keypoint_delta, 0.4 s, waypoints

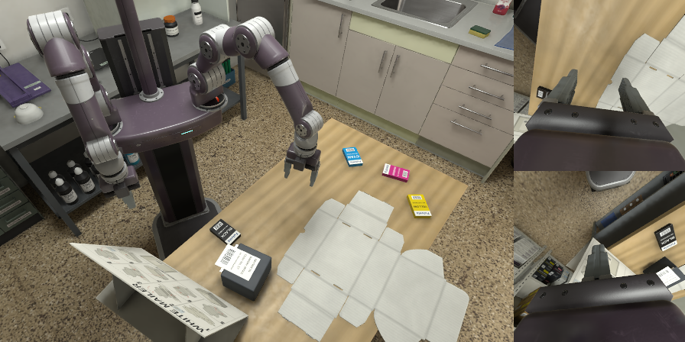R -387 798 597, 3 100 -1, 92 -2 40, 0. L 131 829 718, -2 100 -1, 91 2 -40, 76. Base. Camera 993, -1 74 67, 100 1 0

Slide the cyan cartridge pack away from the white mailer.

R499501496501501501501501501 L499501496501499501501499501 B512542570
